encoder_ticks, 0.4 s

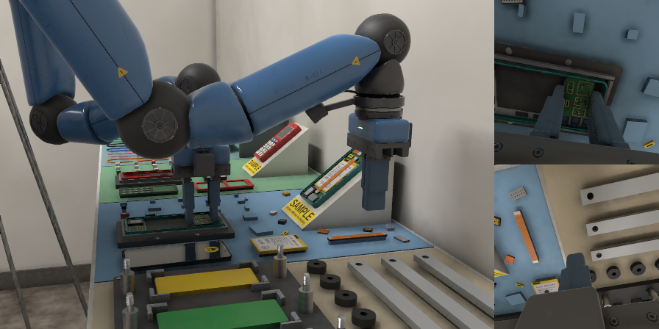R joints -2 25 89 0 -114 2, 569 -199 89, 0 0 -100, 0 -100 0, 0. L joints -37 -2 111 0 -110 -52, 349 12 19, 0 0 -100, 100 2 0, 32. Torso joints 699. Base. Camera 224 -891 314, 22 95 -22, 97 -23 0
2026,2327,3062,2047,754,2070,0,1627,2029,3316,2050,799,1460,32,699,0,0,2048

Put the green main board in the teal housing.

2026,2327,3062,2047,754,2070,0,1628,2030,3320,2050,794,1460,47,699,0,0,2048
